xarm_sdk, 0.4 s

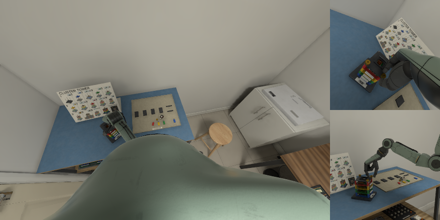R 517 301 159, 1 -1 -100, 72 69 0, 11, tips 19 35 149, 20 78 150, 8 51 82, -13 49 76. Base. Camera 98 -14 941, 52 -11 -85, -20 -98 0
arm.set_servo_cartesian([516.5, 301.2, 158.6, 180.0, 0.6, 133.9])
arm.set_gripper_position(77)
arm.move_thumb(19.0, 35.2, 148.7)
arm.move_index(20.4, 78.1, 150.5)
arm.move_middle(8.4, 51.5, 82.3)
arm.move_ring(-13.4, 48.8, 75.8)
base.move(0.0, 0.0, 0.0)

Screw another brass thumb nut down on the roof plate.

arm.set_servo_cartesian([516.8, 300.5, 158.5, 179.9, 0.0, 165.9])
arm.set_gripper_position(81)
arm.move_thumb(18.7, 35.2, 148.9)
arm.move_index(20.1, 77.5, 150.4)
arm.move_middle(7.4, 52.4, 88.3)
arm.move_ring(-13.7, 48.6, 79.5)
base.move(0.0, -0.1, 0.0)
